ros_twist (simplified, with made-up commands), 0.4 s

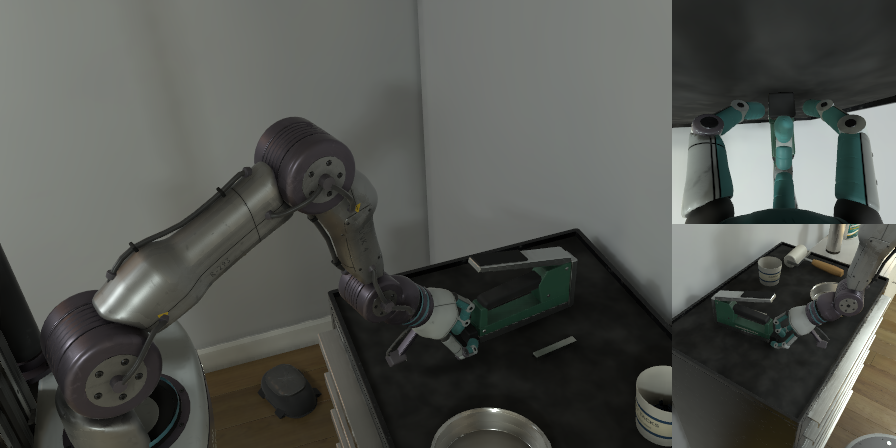R 538 157 30, 68 22 -70, 14 90 42, 33, tips 0 -28 118, 25 14 123, 12 -7 99. Camera 214 -641 837, 15 81 -57, 96 -25 -11

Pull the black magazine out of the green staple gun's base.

twist: {linear: {x: 0.018, y: 0.002, z: -0.003}, angular: {x: 0.00, y: 0.00, z: 0.00}}
gripper: {position: 0.033}
thumb: {thumb_x: 0.000, thumb_y: 0.000, thumb_z: 0.000}
index: {index_x: 0.000, index_y: 0.000, index_z: 0.000}
middle: {middle_x: 0.000, middle_y: 0.000, middle_z: 0.000}
